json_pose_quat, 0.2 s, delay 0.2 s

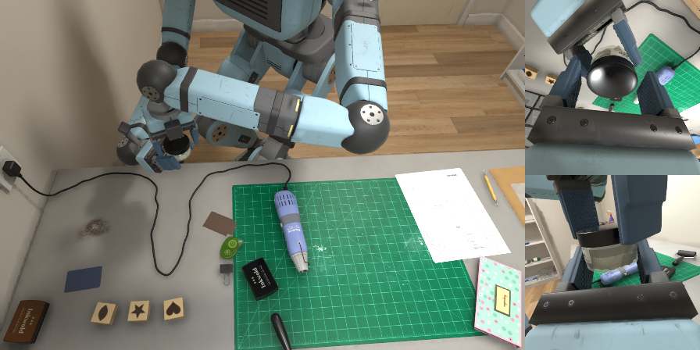R 583 210 210, -32 86 39, 94 35 0, 56. L 583 208 249, 0 0 -100, -91 41 0, 75. Camera 838 687 840, -44 -37 -82, -66 75 1
{"right": {"position": [0.583, 0.210, 0.210], "rotation": [0.686, -0.313, -0.454, -0.476], "gripper": 0.056}, "left": {"position": [0.583, 0.208, 0.249], "rotation": [0.001, -0.543, 0.840, 0.000], "gripper": 0.075}}

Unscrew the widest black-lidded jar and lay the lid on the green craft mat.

{"right": {"gripper": 0.046}, "left": {"position": [0.583, 0.208, 0.250], "rotation": [0.002, -0.136, 0.991, 0.000]}}
